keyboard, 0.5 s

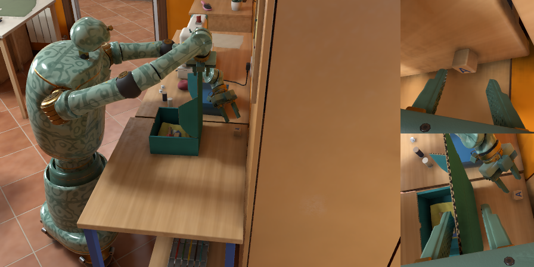R 3 687 1397, 0 84 53, 100 3 -5, 37. L 145 959 1489, 40 69 -61, 83 0 56, 53. Base. Camera 1026, 0 58 82, 100 0 0

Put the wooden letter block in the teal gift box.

R> w1 L> d3 f6 s6
